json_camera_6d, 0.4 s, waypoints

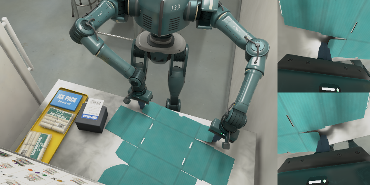R 19 72 1181, 13 65 75, -86 -30 40, 0. L 347 211 1059, -11 54 84, -87 -46 19, 0. Base. Camera 1005, -1 -60 -80
{"right": {"position": [0.019, 0.072, 1.181], "rotation": [-0.489, 0.699, -0.522, -0.863, -0.302, 0.404], "gripper": 0.000}, "left": {"position": [0.347, 0.211, 1.059], "rotation": [-0.489, 0.705, -0.513, -0.866, -0.464, 0.186], "gripper": 0.000}, "base": [0.000, 0.000, 0.000]}

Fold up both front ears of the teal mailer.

{"right": {"position": [0.023, 0.068, 1.170], "rotation": [-0.489, 0.699, -0.521, -0.858, -0.277, 0.433], "gripper": 0.000}, "left": {"position": [0.342, 0.206, 1.057], "rotation": [-0.489, 0.707, -0.511, -0.860, -0.489, 0.147], "gripper": 0.000}, "base": [0.000, 0.000, 0.000]}
